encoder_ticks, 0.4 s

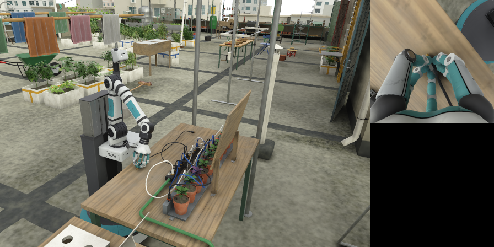R joints 17 -8 138 -28 50 -80, 359 -185 17, -5 -36 -93, 14 92 -37, 12, tips 0 -14 142, 12 -3 145, 10 8 142, -10 11 142, -12 -3 145. Torso joints 480. Base. Camera 1231 -1438 983, -37 84 -40, 91 42 3
2241,1963,3615,1728,2617,1136,12,0,-14,142,12,-3,145,10,8,142,-10,11,142,-12,-3,145,480,0,0,2048

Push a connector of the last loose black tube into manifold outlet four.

2242,1922,3587,1753,2677,1095,25,0,11,120,-32,10,95,-16,-21,102,15,-20,104,32,9,96,480,0,0,2048
